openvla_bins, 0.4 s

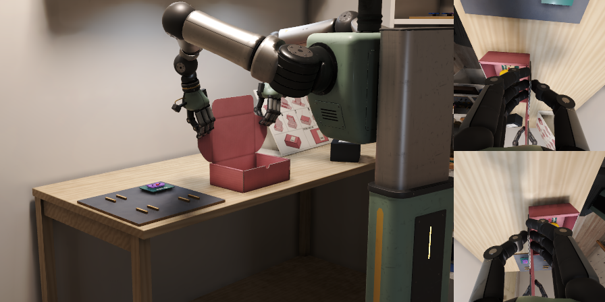R 136 -109 2307, -17 99 2, 71 13 -70, 0, tips 0 -9 144, 23 4 145, 0 7 147, -23 6 146. L -84 -66 2093, 20 90 38, -69 -14 71, 0, tips 0 9 144, 23 -7 146, 0 -7 146, -23 -6 146. Base. Camera 563, -1 -98 -21

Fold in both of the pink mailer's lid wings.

130 129 125 128 149 132 0 128 128 128 128 128 128 128 128 128 128 128 128 131 129 126 128 109 124 0 128 128 128 128 128 128 128 128 128 128 129 128 128 128 128
